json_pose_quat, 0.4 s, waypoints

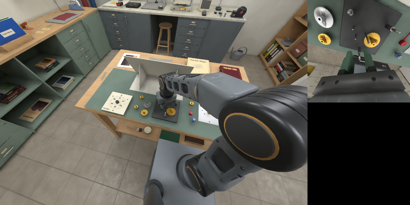R 344 203 124, 0 0 -100, 47 -88 0, 28. Camera 9 184 630, 55 14 -83, 25 -97 0
{"arm": {"position": [0.344, 0.203, 0.124], "rotation": [0.002, 0.970, 0.245, 0.001], "gripper": 0.028}}

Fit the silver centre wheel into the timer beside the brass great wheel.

{"arm": {"position": [0.359, 0.293, 0.098]}}
